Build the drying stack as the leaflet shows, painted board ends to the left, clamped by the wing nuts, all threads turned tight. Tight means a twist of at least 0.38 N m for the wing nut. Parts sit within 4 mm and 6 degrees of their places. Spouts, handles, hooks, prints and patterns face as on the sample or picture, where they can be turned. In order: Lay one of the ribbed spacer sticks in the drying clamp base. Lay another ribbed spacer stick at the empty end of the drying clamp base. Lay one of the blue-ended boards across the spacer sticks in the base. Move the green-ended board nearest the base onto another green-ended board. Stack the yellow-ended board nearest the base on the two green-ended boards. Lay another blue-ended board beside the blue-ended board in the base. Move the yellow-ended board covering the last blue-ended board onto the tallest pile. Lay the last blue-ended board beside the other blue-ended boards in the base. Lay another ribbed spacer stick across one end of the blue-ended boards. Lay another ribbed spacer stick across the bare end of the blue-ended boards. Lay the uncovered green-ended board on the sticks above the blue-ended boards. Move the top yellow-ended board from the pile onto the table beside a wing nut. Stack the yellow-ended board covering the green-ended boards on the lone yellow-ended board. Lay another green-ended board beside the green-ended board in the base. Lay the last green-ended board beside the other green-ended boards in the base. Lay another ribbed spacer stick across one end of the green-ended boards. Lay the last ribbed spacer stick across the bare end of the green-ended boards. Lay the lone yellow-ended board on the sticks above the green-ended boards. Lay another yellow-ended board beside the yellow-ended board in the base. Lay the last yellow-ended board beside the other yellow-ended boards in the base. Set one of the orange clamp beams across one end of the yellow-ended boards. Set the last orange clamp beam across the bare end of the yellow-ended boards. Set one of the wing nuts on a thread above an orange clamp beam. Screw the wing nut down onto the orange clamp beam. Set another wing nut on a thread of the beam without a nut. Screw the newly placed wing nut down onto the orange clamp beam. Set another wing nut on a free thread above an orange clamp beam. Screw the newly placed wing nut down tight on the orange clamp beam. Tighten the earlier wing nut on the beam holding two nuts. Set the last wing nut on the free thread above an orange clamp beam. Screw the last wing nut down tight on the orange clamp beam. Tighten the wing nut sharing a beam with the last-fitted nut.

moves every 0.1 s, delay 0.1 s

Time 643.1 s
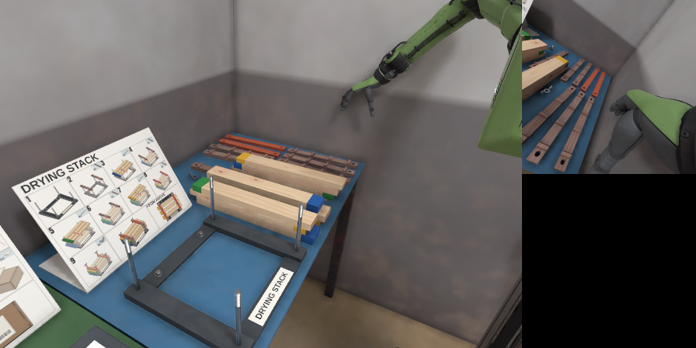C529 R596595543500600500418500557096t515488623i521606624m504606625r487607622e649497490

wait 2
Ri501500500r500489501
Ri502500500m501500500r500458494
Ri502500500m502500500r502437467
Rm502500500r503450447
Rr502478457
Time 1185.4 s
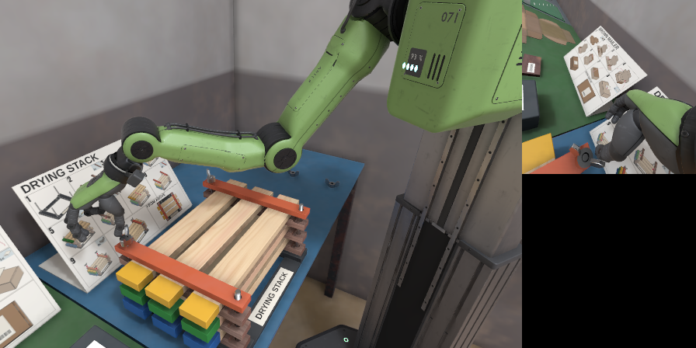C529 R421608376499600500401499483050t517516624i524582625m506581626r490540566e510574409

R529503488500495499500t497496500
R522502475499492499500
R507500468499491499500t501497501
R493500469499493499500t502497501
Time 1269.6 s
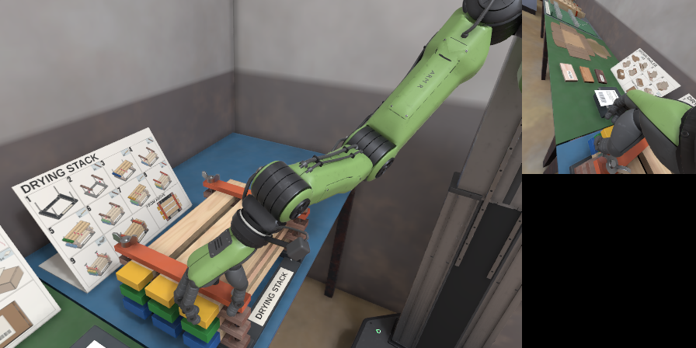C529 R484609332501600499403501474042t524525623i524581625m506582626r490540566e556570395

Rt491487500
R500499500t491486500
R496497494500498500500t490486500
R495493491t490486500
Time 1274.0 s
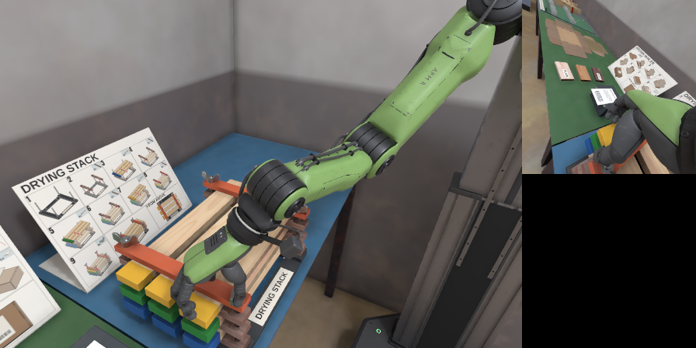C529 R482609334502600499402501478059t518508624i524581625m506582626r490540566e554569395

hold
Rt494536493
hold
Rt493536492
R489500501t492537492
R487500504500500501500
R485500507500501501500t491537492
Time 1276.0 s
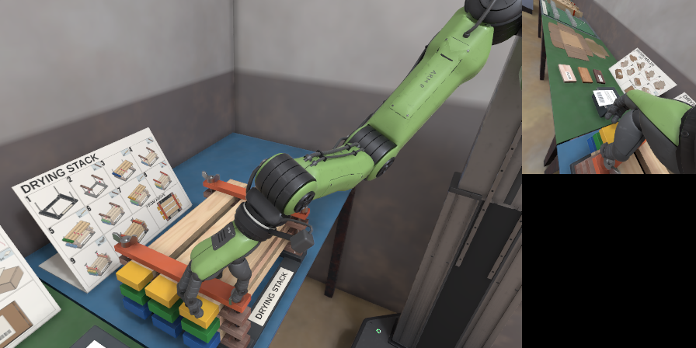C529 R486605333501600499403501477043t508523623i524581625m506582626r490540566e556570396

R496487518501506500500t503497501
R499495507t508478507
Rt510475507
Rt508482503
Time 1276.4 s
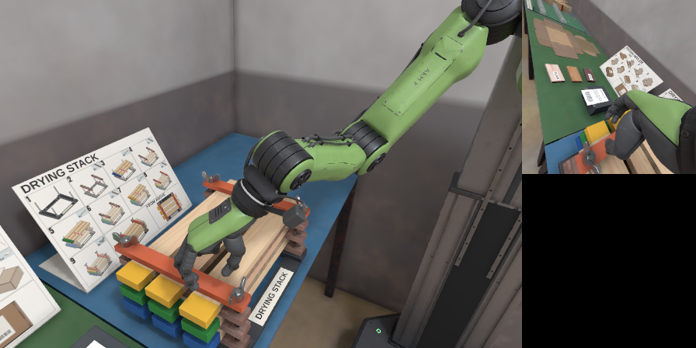C529 R483600339500600500401500483041t508525622i524581625m506582626r490540566e554569399

Rt505491501
hold
R499501502
R499501502500500501500
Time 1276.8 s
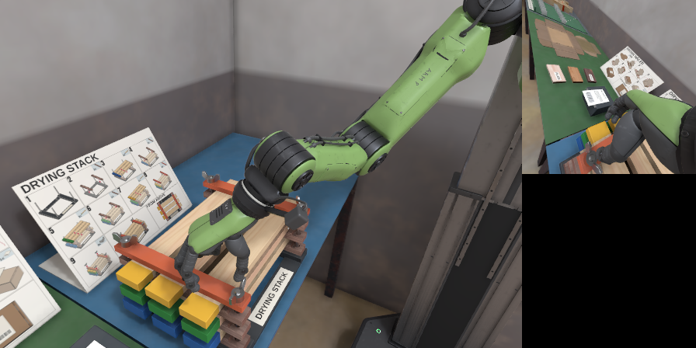C529 R484600339501600500401501483054t514512624i524581625m506582626r490540566e554569399

hold
hold
R500499502
R499498504501500500500
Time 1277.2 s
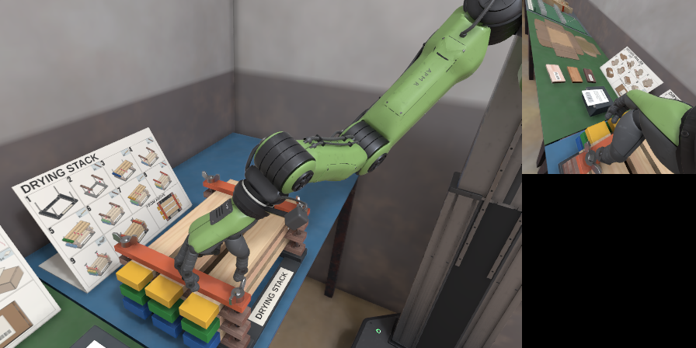C529 R484600339500600500402500483054t515512624i524581625m506582626r490540566e554569400

R498495505501500501500
R498494505
R499497504500500501500
hold
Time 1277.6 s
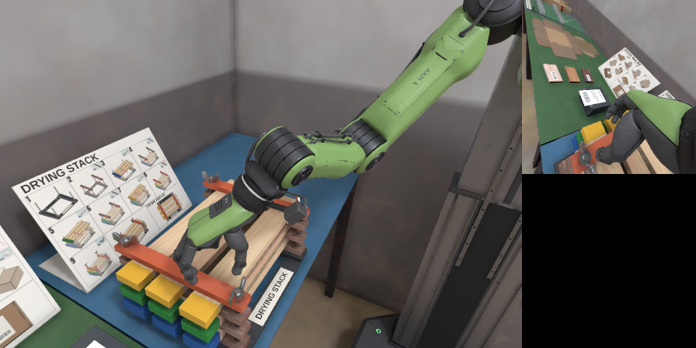C529 R483598341498600501401499483054t515512624i524581625m506582626r490540566e553569401

hold
R500500500500500500500
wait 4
R501500499
hold
hold
hold
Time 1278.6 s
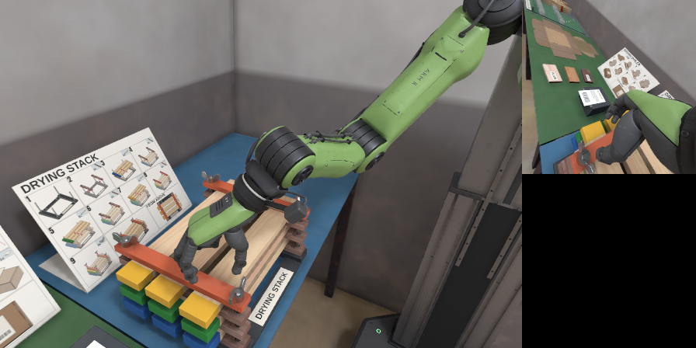C529 R483598341498600501401498483054t515512624i524581625m506582626r490540566e553569401

B503500497
B512500487
B526499473
R498502499 B539499459
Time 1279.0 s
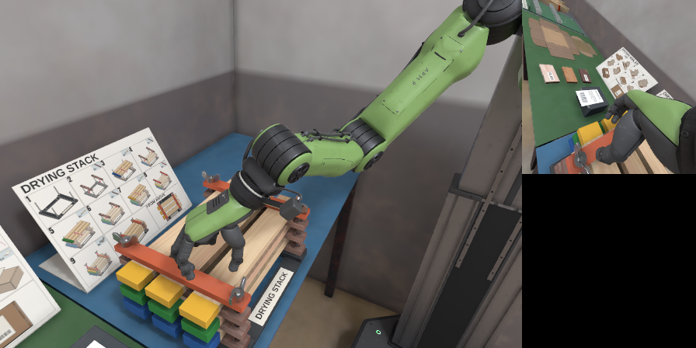C529 R480597343498600501401498485054t515512624i524581625m506582626r490540566e552569401

B550498449
B558497440
R499501500 B562496435
B562496435
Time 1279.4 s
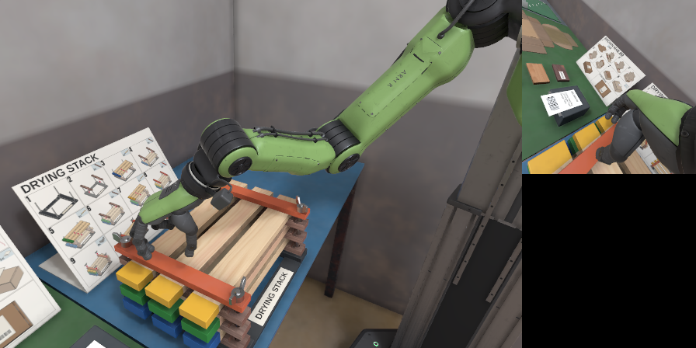C529 R458598354498600502400498502054t515512624i524581625m506582626r490540566e540569400

B560496438
B555497444
B546498453
B535498464
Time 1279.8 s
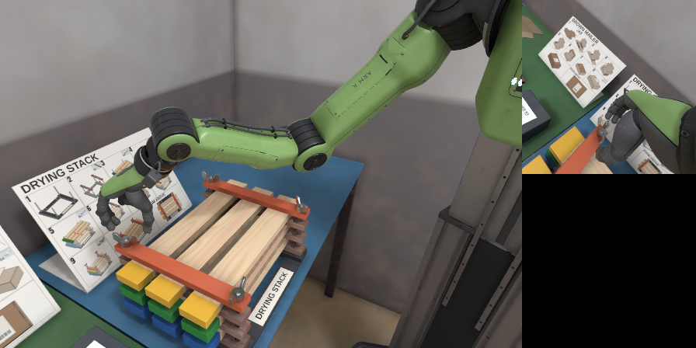C529 R436598371499600502402498520054t515512624i524581625m506582626r490540566e525569402

R502498501 B523499476
hold
R503497500
hold
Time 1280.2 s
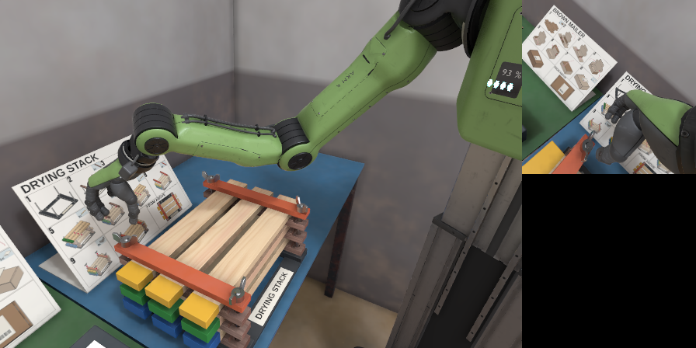C529 R429599376499600502403498525054t515512624i524581625m506582626r490540566e519569402

R501499500
hold
hold
hold
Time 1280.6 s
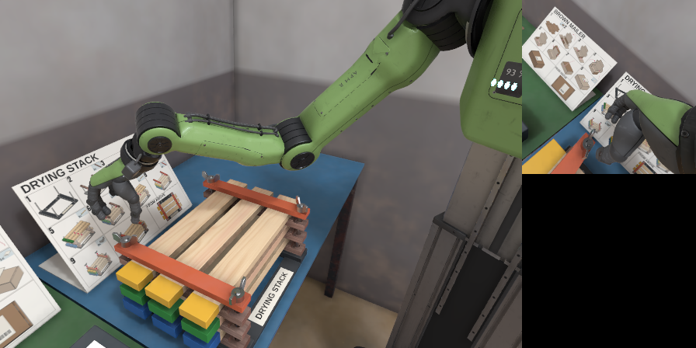C529 R430598377499600502403498525054t515512624i524581625m506582626r490540566e519569402

hold
hold
hold
R500504501499502499500
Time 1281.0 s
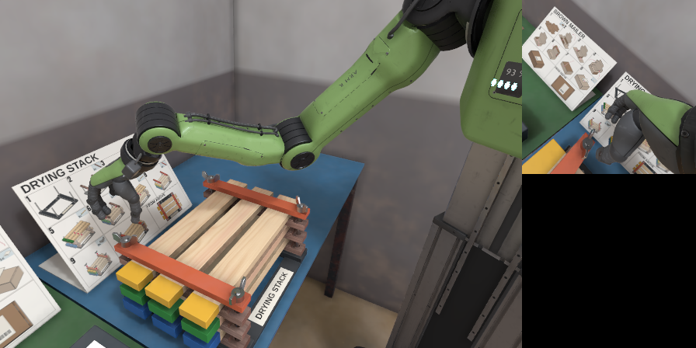C529 R430598377498600502403498525054t515512624i524581625m506582626r490540566e519569402

R500509502499503499500
R500515502499501499500
R501520502
R501521501500499500500
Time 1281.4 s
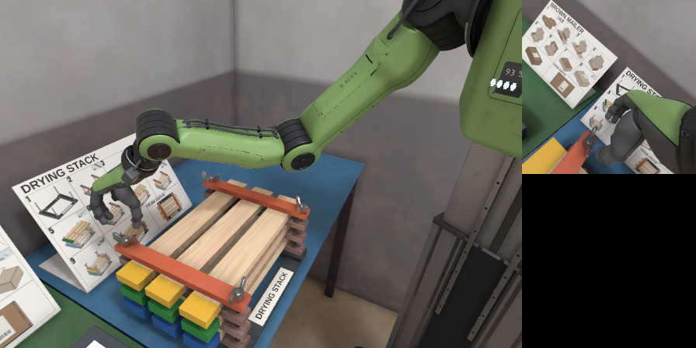C529 R430603377500600500404500527054t515512624i524581625m506582626r490540566e520569402

R499519498500497500500
R497512486499495500500
R495504476498493500500
R496500480499495500500
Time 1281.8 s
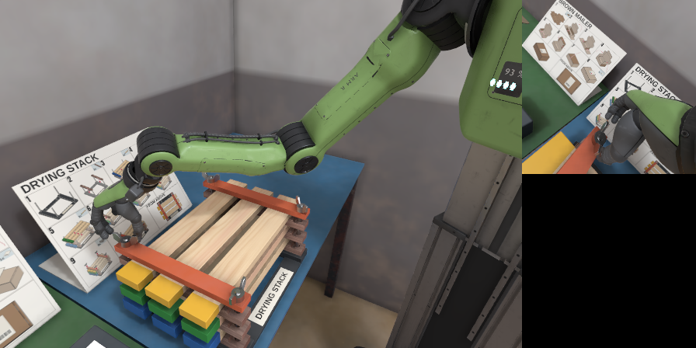C529 R430610374500600499402501522054t512512624i524581625m506582626r490540566e521571401

Rt504500500
Rt506501500
Rt507502500
Rt507502500
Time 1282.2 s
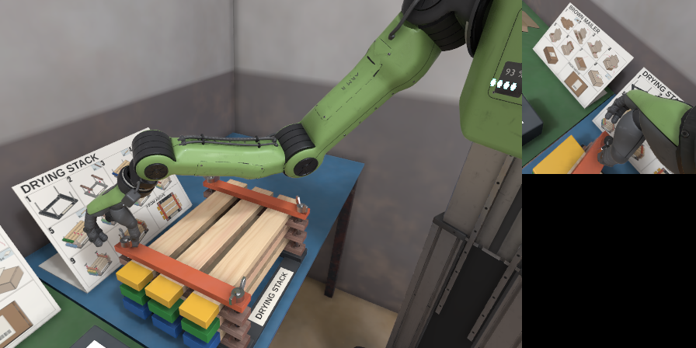C529 R429610371501600499402501519056t511511624i524581625m506582626r490540566e520570397

Rt508502501
R499498498500500500500
R494498495500499500500t507503501
R489498493t507504500
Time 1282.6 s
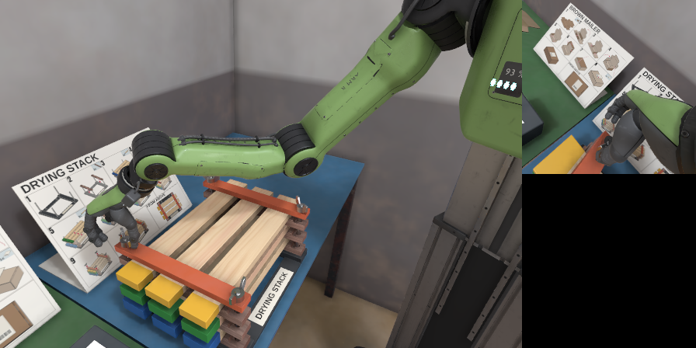C529 R429610371501600499402501518056t514510624i524581625m506582626r490540566e520570397

R487498494499499500500
R488498497t506505500
R492498499t504507500
R496498500500500501500t503509500
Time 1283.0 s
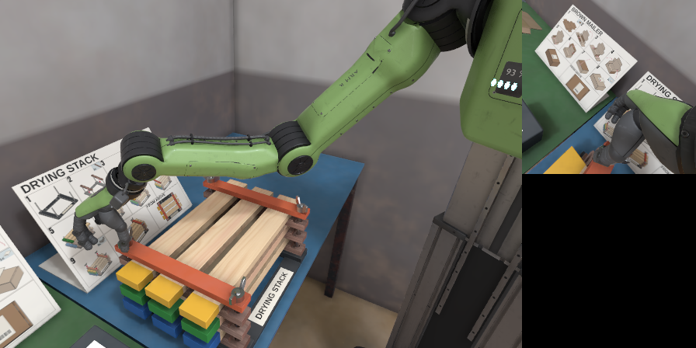C529 R425610368501600499401502517059t517508625i524581625m506582626r490540566e517568394

hold
Rt502510499
Rt501511499
R494498501t500511499
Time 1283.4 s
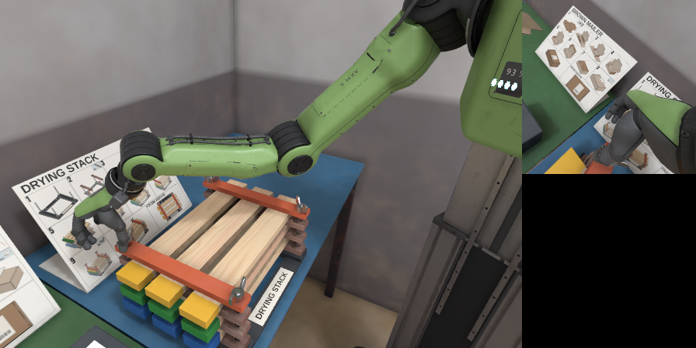C529 R425610368501600499401501516057t518509625i524581625m506582626r490540566e516568394

R490498503t500511499
R489498505500501500500t499511499
R490498507500502500500
R492498506t498511499
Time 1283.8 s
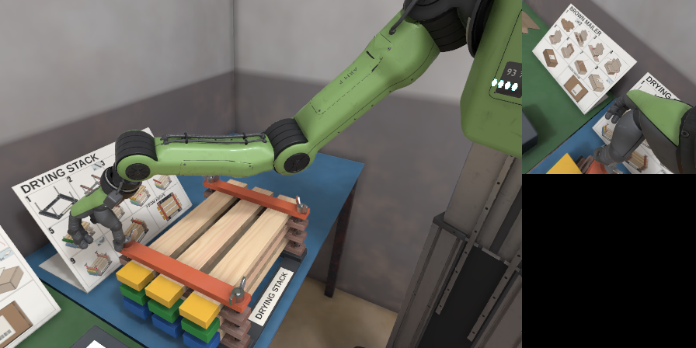C529 R422610369501600499401501517056t518510624i524581625m506582626r490540566e515566393

Rt497512499
R496498503500500501500
Rt496513499
Rt495514499
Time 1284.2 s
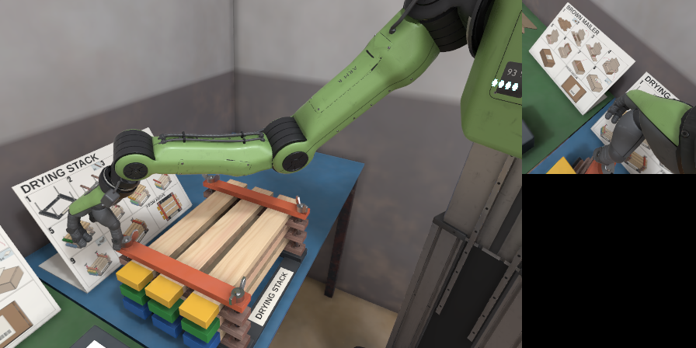C529 R421610370501600499402501518057t518510624i524581625m506582626r490540566e514566393

R497498504
R496499506500501500500t494515499
R496499508500502500500
R495499510
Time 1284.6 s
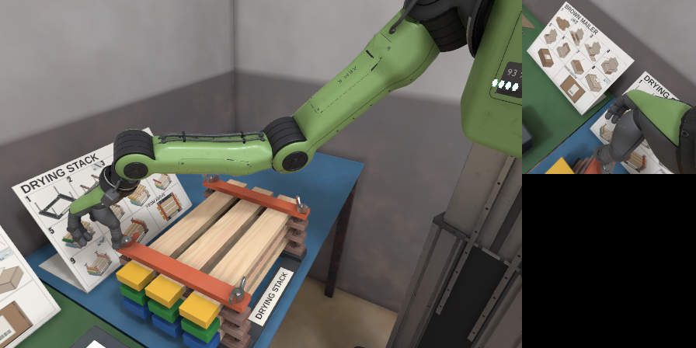C529 R421610371501600499402501519055t518512625i524581625m506582626r490540566e514566394

R496499510501501501500t492513498
Rt490514498
Rt488515498
Rt487515498
Rt486515497
R496500508501500500500t484516497
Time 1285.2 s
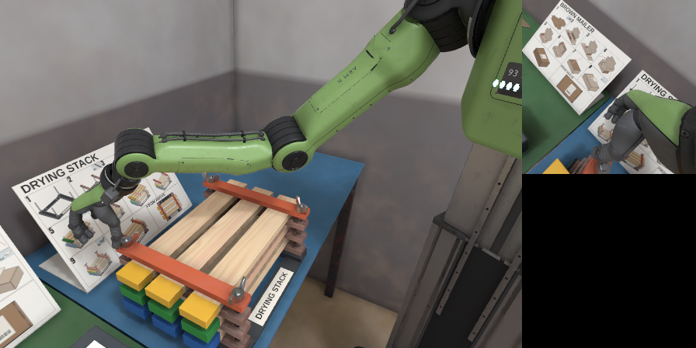C529 R421610372500600499402500521056t521511625i524581625m506582626r490540566e514566395

R495499512501501500500t483516497
R495499512
Rt480518496
Rt478519496
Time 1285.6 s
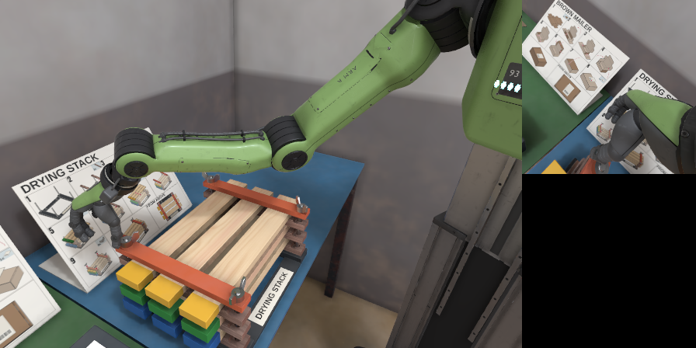C529 R421609373500600499403500523058t523509625i524581625m506582626r490540566e514565395

R496499509501499500500t477520495
hold
Rt477521495
Rt476521495
R498498499501496500500t476522495
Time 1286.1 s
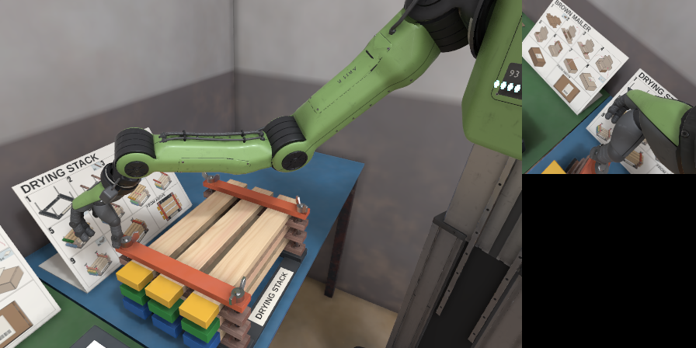C529 R421609373500600498403500524057t524509624i524581625m506582626r490540566e514566396

R500500504499500500500i500501500 B500500500
Rt476521494
hold
R497500507t476519494
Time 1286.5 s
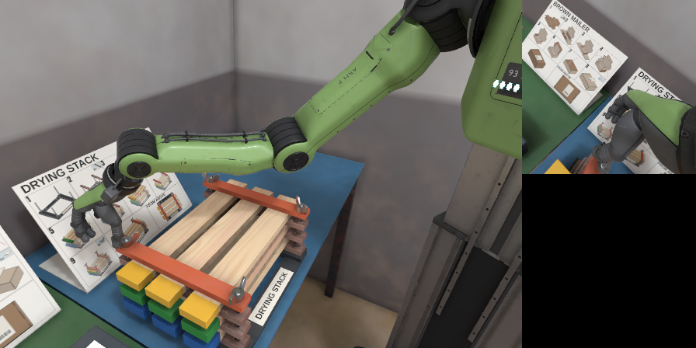C529 R421610373499600497403500525054t521512624i524582625m506582626r490540566e515566396

hold
Rt476518494
hold
Rt476517495
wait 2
R497498497503493499500
R497496488504489499500t476517495
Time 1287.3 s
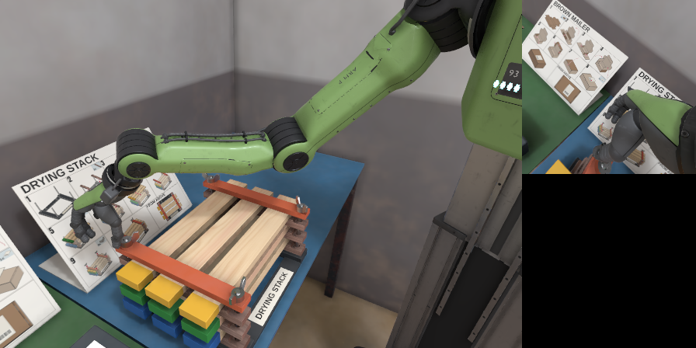C529 R421610372500600497403500525055t520512624i524582625m506582626r490540566e515566396

R497489490
R498481499t483513495
R505476512502502500500t486512496
R510476521502505500500t488511496
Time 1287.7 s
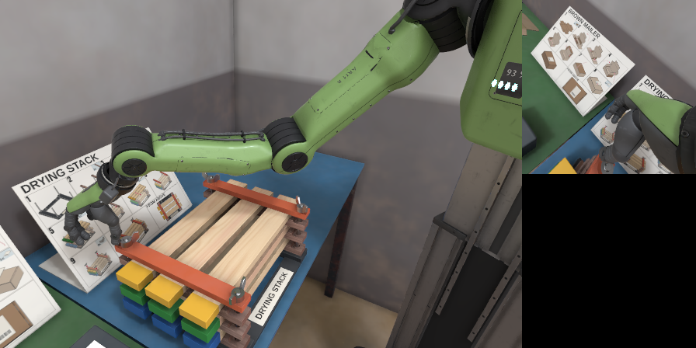C529 R421607369501600499401501517052t510515624i524582625m506582626r490540566e514566393

R509487515501504500500t504497501
R503496504t512488504
Rt514487504
R500499496t510492502
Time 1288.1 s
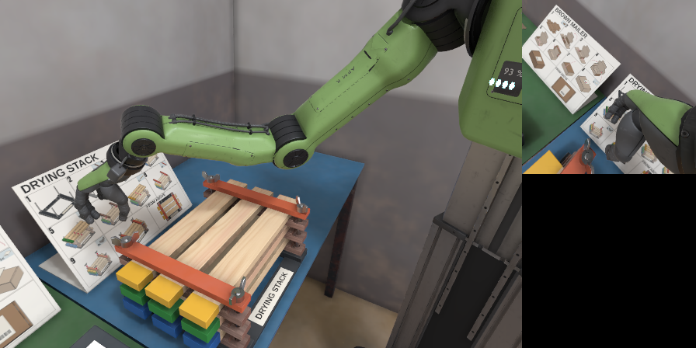C529 R425600376500600501403500523047t505520623i524582625m506582626r490540566e515566398

R500497499t506495500i500501500m500502499
R500489501t503489500i500510500m500510500
R500478502501501501500t501481500i500518500m500518500
R500468501t500478499i499519500m500522500
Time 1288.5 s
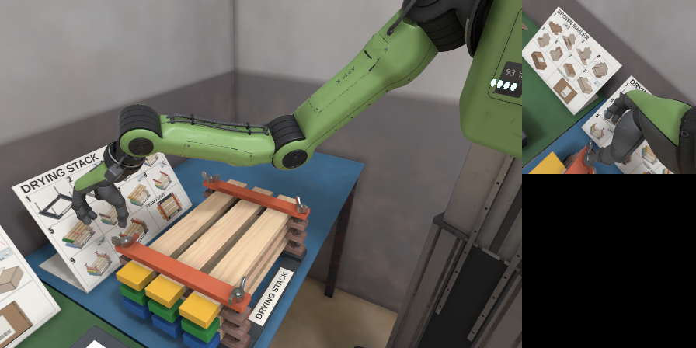C529 R424598374500600502403500522060t515509624i524585625m506585625r490540566e515566398

R501463500
R500465500501500500500i500506499
R500473501501500500500
R500485500
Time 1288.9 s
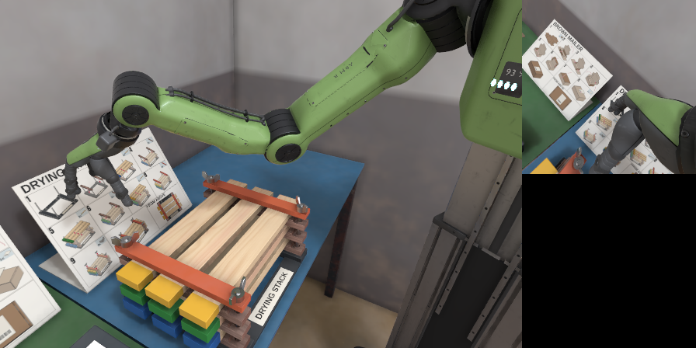C529 R424584375499600503403498523096t515488623i523604625m506606625r490540566e511562398

R500495500
hold
hold
hold
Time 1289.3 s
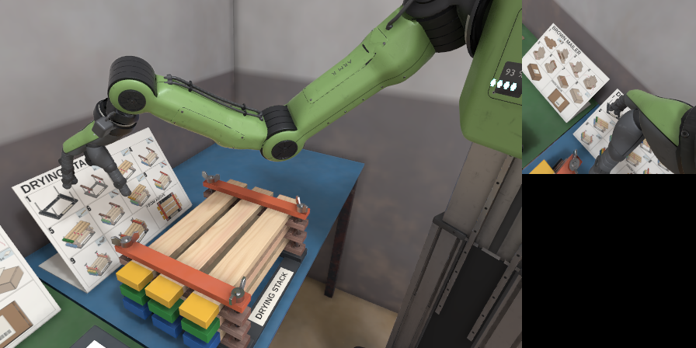C529 R424580375499600504403498523096t515488623i524606624m506607625r490540566e510561398

hold
hold
hold
hold
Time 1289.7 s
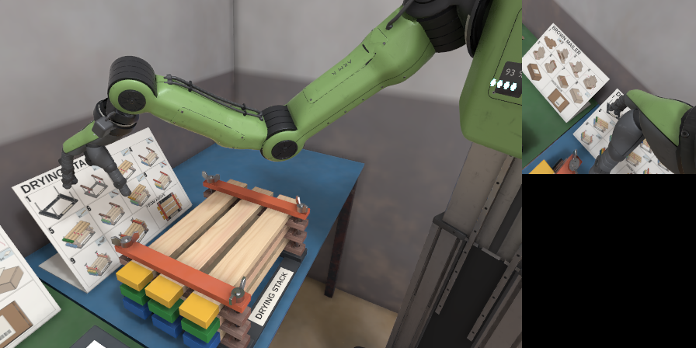C529 R424580375499600504403498523096t515488623i524606624m506607625r490540566e510561398

hold
hold
hold
hold
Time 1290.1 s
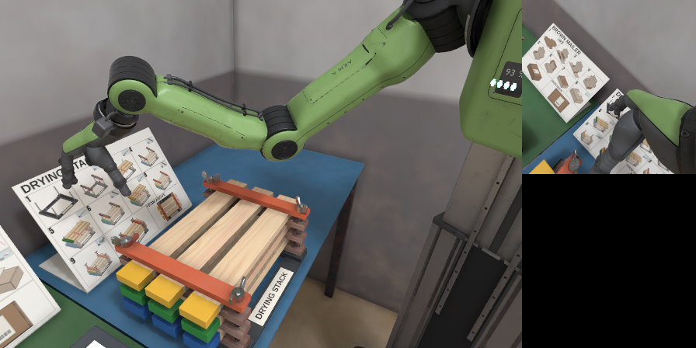C529 R424580375499600504403498523096t515488623i524606624m506607625r490540566e510561398

done
